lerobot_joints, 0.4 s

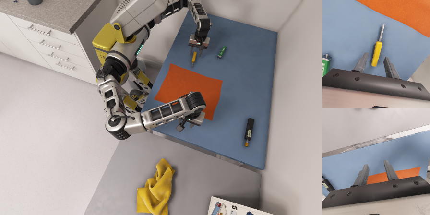R joints 111 51 -92 88 -77 105 -51, 468 -283 981, 0 0 -100, -100 0 0, 44. L joints 102 57 -90 117 100 -96 -23, 384 220 902, 0 0 -100, -99 -11 0, 46. Torso joints 286. Base. Camera 441 -593 1719, -13 42 -90, 93 36 3
{"right_j1.pos": 111.5, "right_j2.pos": 51.1, "right_j3.pos": -92.5, "right_j4.pos": 88.2, "right_j5.pos": -76.6, "right_j6.pos": 104.5, "right_j7.pos": -51.4, "right_grip.pos": 40, "left_j1.pos": 101.9, "left_j2.pos": 56.8, "left_j3.pos": -89.7, "left_j4.pos": 116.8, "left_j5.pos": 100.4, "left_j6.pos": -96.0, "left_j7.pos": -23.0, "left_grip.pos": 42, "t1.pos": 285.9, "forward.pos": 0.0, "left.pos": 0.0, "turn_left.pos": 0.0}

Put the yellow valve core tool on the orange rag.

{"right_j1.pos": 111.5, "right_j2.pos": 51.1, "right_j3.pos": -92.5, "right_j4.pos": 88.2, "right_j5.pos": -76.6, "right_j6.pos": 104.5, "right_j7.pos": -51.4, "right_grip.pos": 40, "left_j1.pos": 100.6, "left_j2.pos": 57.0, "left_j3.pos": -90.3, "left_j4.pos": 117.3, "left_j5.pos": 99.0, "left_j6.pos": -94.9, "left_j7.pos": -22.9, "left_grip.pos": 42, "t1.pos": 285.9, "forward.pos": -0.1, "left.pos": 0.0, "turn_left.pos": 0.0}
